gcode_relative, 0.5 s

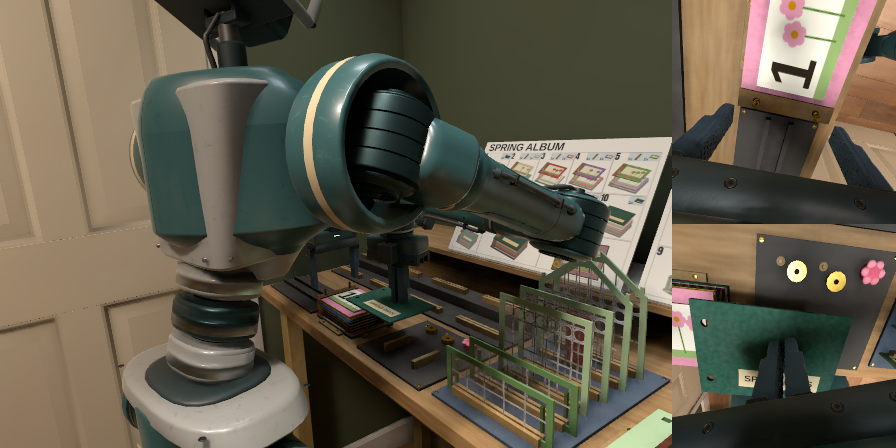R 326 -23 95, -1 0 -100, 9 -100 0, 5. L 370 201 78, 0 0 -100, -97 24 0, 99. Base. Camera -300 -516 409, 68 71 -20, 71 -70 -7

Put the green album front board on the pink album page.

T1 G91 G1 X24.3 Y82.5 Z-2.6 A0.1 B-0.1 C0.5 S0.2
T2 G91 G1 X24.0 Y94.1 Z34.9 A0.4 B-0.1 C-0.1 S32.4
